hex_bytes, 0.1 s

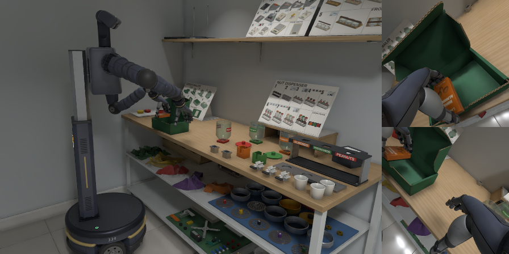R -52 446 1746, -11 99 8, 55 0 83, 96, tips 15 -12 123, 21 106 124, 4 106 126, -12 107 122, -28 103 103. L -187 459 2020, 0 100 0, -78 0 -63, 85, tips 15 3 125, 21 -97 126, 4 -97 125, -13 -97 121, -28 -94 107. Base. Camera 1354, 1 26 97, 100 -2 0

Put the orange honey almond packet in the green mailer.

8008008008008008000008008008008008008008008008008008008008008008008D375A815800800800455800800800800800800800800800800800800800800800800800800
